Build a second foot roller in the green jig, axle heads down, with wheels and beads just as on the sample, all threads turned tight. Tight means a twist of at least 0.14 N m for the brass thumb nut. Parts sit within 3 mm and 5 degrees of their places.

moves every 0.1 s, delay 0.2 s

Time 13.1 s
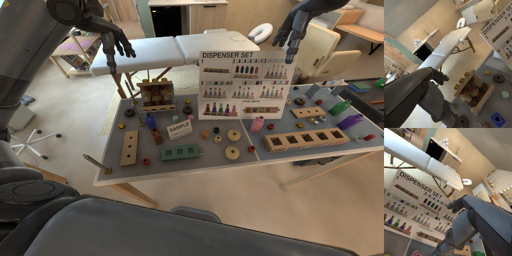C552 R569540354500600500519500598096t517487622i529606624m506607625r482607621e615532269 L441551362500600501481501402096t517513622i529394623m506393625r482393621e384556287

hold
R500498500 L500498500
R500494500e500494500 L500494500e500494500
R500488500e500487500 L500488500e500487499
R500482499e501481499 L500482499e500482499
R500478499e500478500 L500477499e500478500
R500473499e499476501 L500473500e501475502
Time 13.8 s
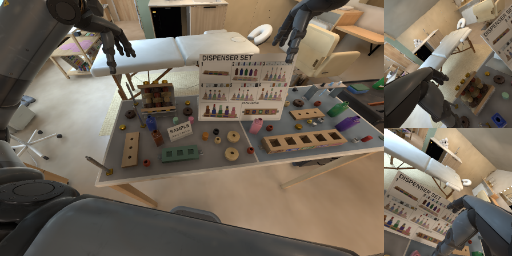C552 R569540354500600500519500598096t517487622i529606624m506607625r482607621e615534269 L441551362500600501481501402096t517513622i529394623m506393625r482393621e384558287

R500473500e499476501 L500473500e501475502
R500475501e499477501 L500475500e500476501
R500479500e500479500 L500479500e500479500
R500480499e500480500 L500480500e500481500
R500479500e500480500 L500479500e500480500
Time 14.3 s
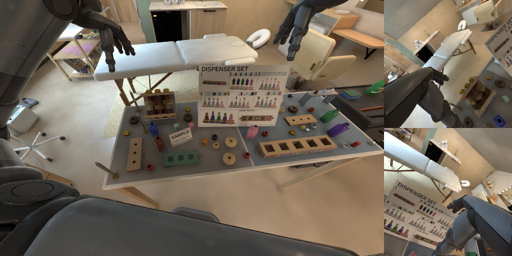C552 R569538354500600500519500598096t517487622i529606624m506607625r482607621e615532269 L441549362500600500481500402096t517513622i529394623m506393625r482393621e384555288

R500479500e500480500 L500479499e500480500
R500480500e500480500 L500480499e500480500
R500481500e500480500 L500481500e500480500
R500481500e500480500 L500482500e500480499
R500480500e500480500 L500480500e500480500
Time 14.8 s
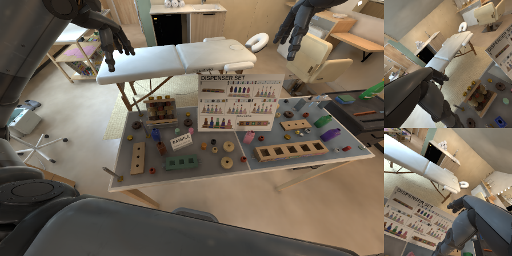C552 R569538354500600500519500598096t517487622i529606624m506607625r482607621e615533269 L441549362500600500481500402096t517513622i529394623m506393625r482393621e384557288

R500480500e500480500 L500480500e500480500
R500480500e500480500 L500480500e500480500
R500483499e501481499 L500482500e500481499
R500488499e502484498 L500488500e499485498
R500494500e501491499 L500495500
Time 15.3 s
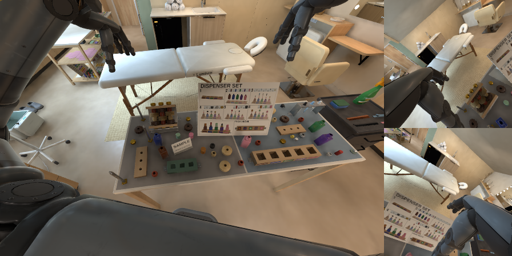C552 R569539354500600500519500598096t517487622i529606624m506607625r482607621e615533269 L441550362500600501481501402096t517513622i529394623m506393625r482393621e384557287

hold
L500499500
hold
hold
hold
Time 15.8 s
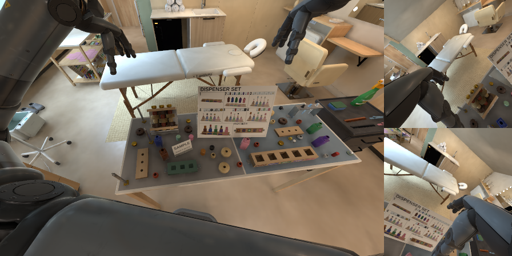C552 R569540354500600500519500598096t517487622i529606624m506607625r482607621e615532269 L441551362500600500481501402096t517513622i529394623m506393625r482393621e383556287

hold
R498500500501500502500
R495501502501500504500
R493502502502499507500
R490502503503499510500e503503496
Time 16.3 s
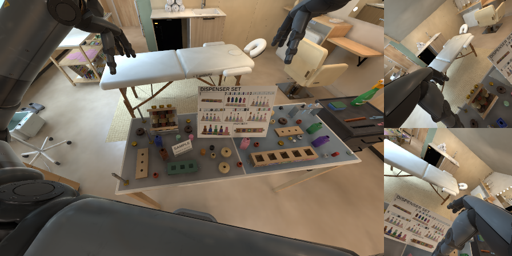C552 R568540354497600501519500598096t517487622i529606623m506607625r482607621e616533269 L441551362500600501481501402096t517513622i529394623m506393625r482393621e384556287

R487502503503499512500e504503494
R484501503504499515500e504504494
R482500503504500518500e505506493
R481498503504500522500e506509492
R480494503504501525500e507510490
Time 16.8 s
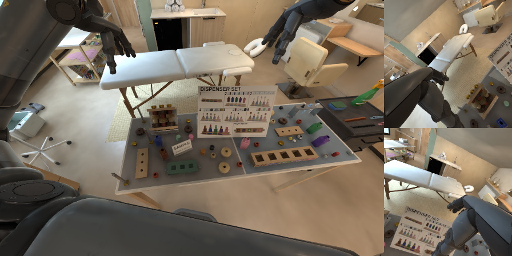C552 R558540357468594508518497598096t517487622i529606623m506607625r482607621e618535266 L441551362500600500481501402096t517513622i529394623m506393625r482393621e384556287

R480491502504502528500e506509490
R481487502503503531500e507510488
R484481502502504534500e507510487
R488476502501506536500e508509484
R495473503500508539500e507509484
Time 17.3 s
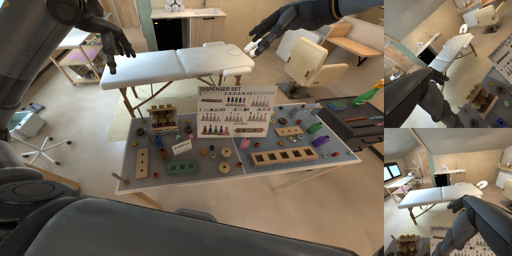C552 R547533358427567516523501597096t517487622i529606623m506607625r482607621e621541260 L441551362500600500481501402096t517513622i529394623m506393625r482393621e383556287

R503469505500509542500e507509483
R513466506498510545500e507509482
R522465507496511548500e506509483
R528464508493511554500e505511486
R528462507489507560500e502515494
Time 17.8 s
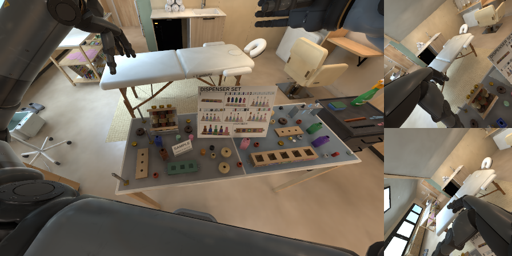C552 R550514362405495532530525592096t517487622i529606623m506607625r482607621e625545251 L441551362500600500481501402096t517513622i529394623m506393625r482393621e383557287

R523465505485500564500e500519503
R516472505481492565500
R511480507478487564500
R509490509476484563500
R508501511474482561500
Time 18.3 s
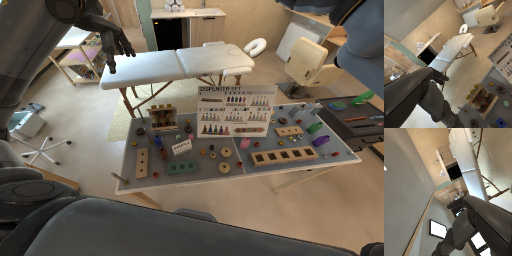C552 R565493366469418549462558572096t517487622i529606623m506607625r482607621e624555253 L441550362500600501481501402096t517513622i529394623m506393625r482393621e384556287

R505512512472480559500e486532517
R499522513470480556500e484533516
R492530513468479553500e484530514
R491537511465480552500e485528510
R501550508460485552500e488527501 L500500500
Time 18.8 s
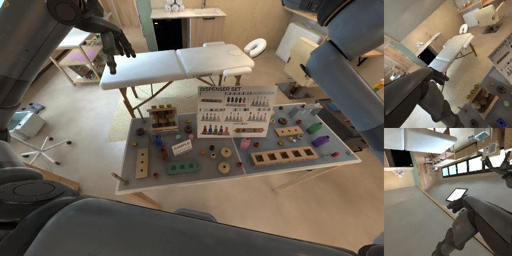C552 R567506375520457588403502523096t517487622i529606623m506607625r482607621e617572262 L441550362500600501481501402096t517513622i529394623m506393625r482393621e384556287

R520563503455495549500e494523490
R541569496455505542500e501517480
R554568487458512535500
R555563479462517528500
R551557472465519524500
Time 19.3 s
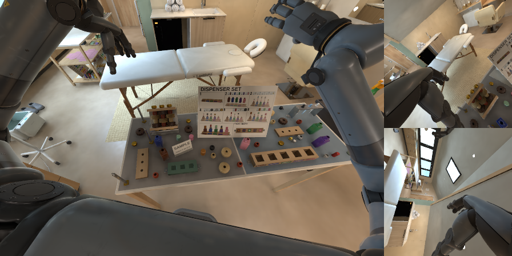C552 R582541373522542588424451543096t517487622i529606623m506607625r482607621e615583254 L441551362500600500481501402096t517513622i529394623m506393625r482393621e384556287

R545550467468520522500
R540543464471520520500
R534537464474520517500
R529531464477519515500
R524525465480517513500
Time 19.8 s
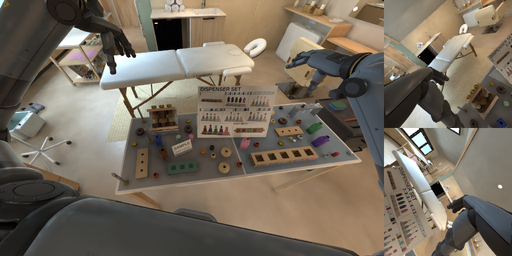C552 R605569353516590541469466589096t517487622i529606623m506607625r482607621e618585240 L441551362500600500481501402096t517513622i529394623m506393625r482393621e384556287

R520520468482516510500
R517516472485515508500
R513512476487512506500
R510509480490509504500
R507506485493507503500
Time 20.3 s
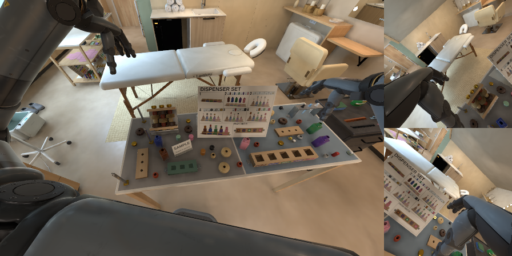C552 R614581335503600508501492600096t517487622i529606623m506607625r482607621e619584232 L441551362500600500481501402096t517513622i529394623m506393625r482393621e384556287

R505503491495505502500
R502501496497503501500
R501500499
R500500500
hold
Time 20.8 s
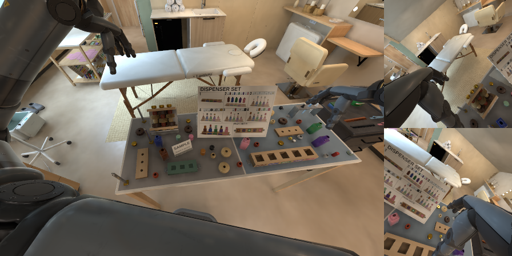C552 R616583330500600500510500600096t517487622i529606623m506607625r482607621e620584230 L441551362500600501481501402096t517513622i529394623m506393625r482393621e384556287

hold
L498505503t500496501i500504501m500504500r500505500
L495512507500499500500t500491502i499509501m500510500r501510500
L490523512500497500500t500490501i499511501m500512500r501512500
L485533517500496500500t500488501i499512500m500512500r501512500
L482539521500496500500t500488500i499512500m500512500r501512500
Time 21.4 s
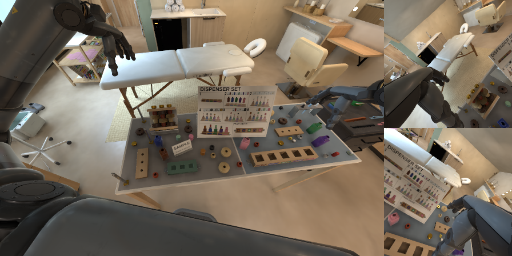C552 R616583330500600500510500600096t517487622i529606623m506607625r482607621e620583230 L438558366500600500484500401083t517503624i528405625m506404625r483404621e383559286

L482541522500496500500t500488500i499512500m500512500r501512500
L482542522500496500500t500489500i499512500m500512500r501512500
L482541522500496501500t500489500i499512500m500512500r501512500
L482541522500495501500t500490500i499511500m500512500r501512500
L482541522501495500500t500491500i500505500m500505500r500505500
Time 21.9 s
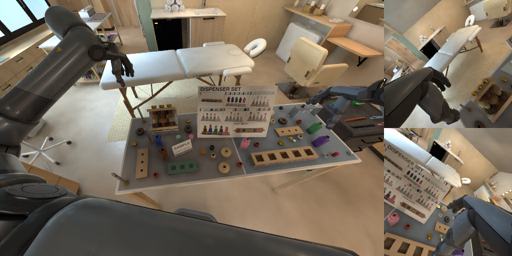C552 R616583330500600500510500600096t517487622i529606623m506607625r482607621e620583230 L429578377500600499491499400051t517488624i526421625m506420625r485421621e383567283

L482542522501496500500t500497500i500504500m500505500r500504500
L482541522500496500500t500497500
L483540522500496500500t500500499i500501500m500501500
L484540520501496501500t500493499i500505499m500502499
L489535513501497501500t500498500i500501500m500501500
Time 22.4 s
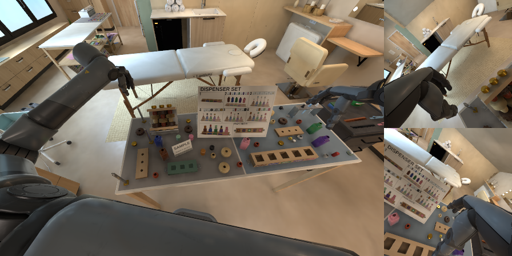C552 R616583330500600500510500600096t517487622i529606623m506607625r482607621e620583230 L419603391500600499500499400035t517480623i526429625m506428625r485428621e387575284

L495527506t500496500i500503500
L499514501t500501500i500498500
hold
Li500498500
hold
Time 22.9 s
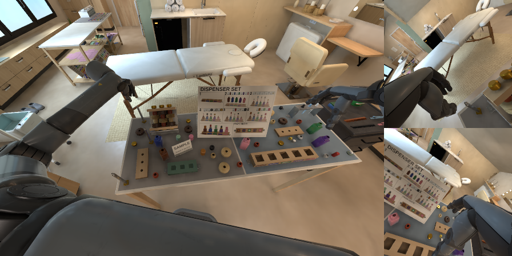C552 R616583330500600500510500600096t517487622i529606623m506607625r482607621e620583230 L417613394500600499502499400031t517477623i526430624m506429625r485428621e389579284

hold
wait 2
L503503499
L506508497
L510515495501500500500
L512519494502500500500
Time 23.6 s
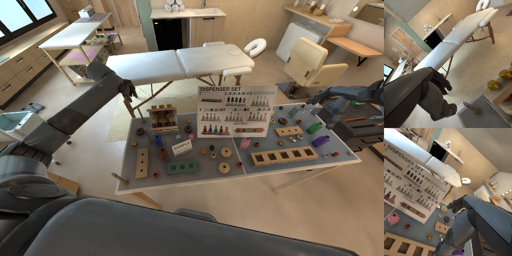C552 R616583330500600500510500600096t517487622i529606623m506607625r482607621e620583230 L418615393499600500502500400032t517478623i526429625m506429625r485428621e389580284

L509523495
L505524497
L502525499
L500524500
L500518500
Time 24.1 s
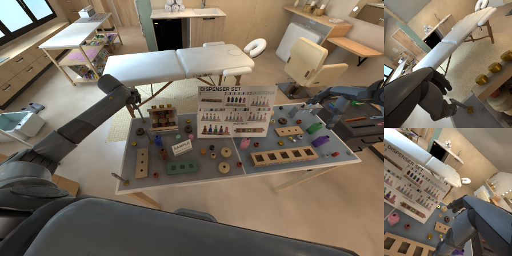C552 R616583330500600500510500600096t517487622i529606623m506607625r482607621e620583230 L422627391500600501502501400032t517478623i526429625m506429625r485428621e390586281

L501511500
hold
hold
Lt500498500i500502500m500503500r500503500
L499500500t500496500i500505500m500505500r500505500
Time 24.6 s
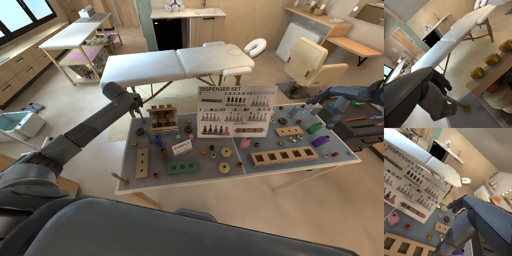C552 R616583330500600500510500600096t517487622i529606623m506607625r482607621e620583230 L422632391500600501502501400031t517477623i526429625m506430625r485429621e392588281

Lm500505500r500505500
Lt500497500i500505500m500505500r500505500
Lt500497500i500505500m500505500r500505500
Lt500497500i500505500m500505500r500505500
Lt500497500i500505500m500505500r500505500
Lt500497500i500505500m500505500r500505500
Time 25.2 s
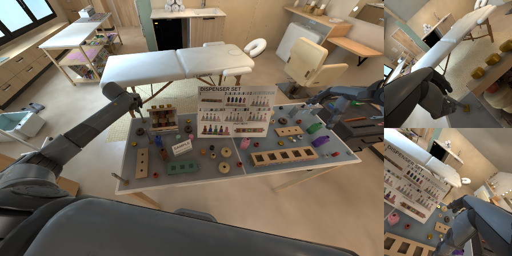C552 R616583330500600500510500600096t517487622i529606623m506607625r482607621e620583230 L422633391500600501502501400020t517473623i525436625m506437625r486436621e392588281

Lt500497500i500505500m500505500r500505500
Lt500496500i500505500m500506500r500505500
Li499505500m500506500r500506500
Lt499496501i499505500m500505500r500506500
Lt500498499i500501499m500501499r501506500
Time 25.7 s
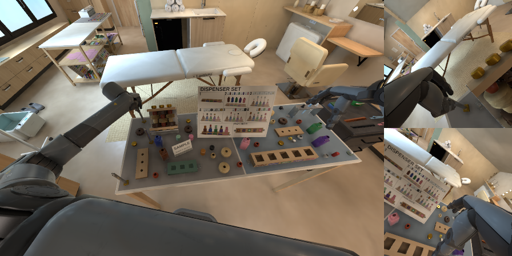C552 R616583330500600500510500600096t517487622i529606623m506607625r482607621e620583230 L422632391500600501502501400007t517468623i524444625m506445625r487445621e392588281

Lt500494498i500502498m500501498
Lm500502498
Lt500493498i500503499m500505498r500502500
Lt500495499i500502500
hold
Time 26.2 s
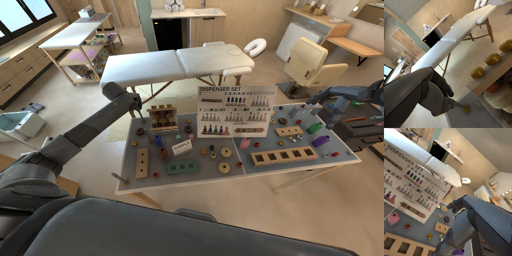C552 R616583330500600500510500600096t517487622i529606623m506607625r482607621e620583230 L422633391499600501502501400004t517466623i524448623m506444625r487450621e392588281

hold
L500494500t500494499i500501500
L500486500t500490497i500503499m500507497
L500473500t500489497e493487502
L500462499t500489497i500504499m500509497r500501500
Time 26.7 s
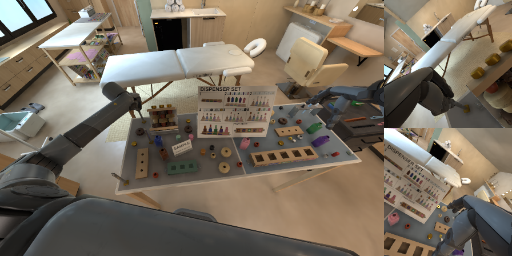C552 R616583330500600500510500600096t517487622i529606623m506607625r482607621e620583230 L422631391500600501502501400002t518465623i524450623m506445626r487452621e391587281

L500456500m500509496
L500455500
L500455500i500503499m500510495
L500456500
L500455500
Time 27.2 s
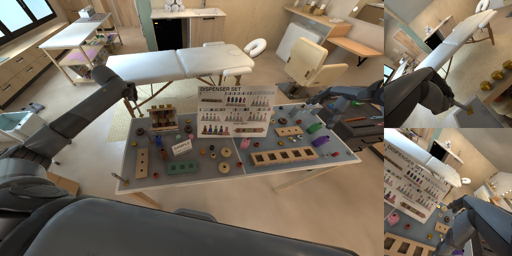C552 R616583330500600500510500600096t517487622i529606623m506607625r482607621e620583230 L422610391500600502502502400000t518464623i524452623m506445626r487453621e388578284

L501456499
L506459498500502500500
L511464497500504500500
L519471494500507500500
L528478491500510500500
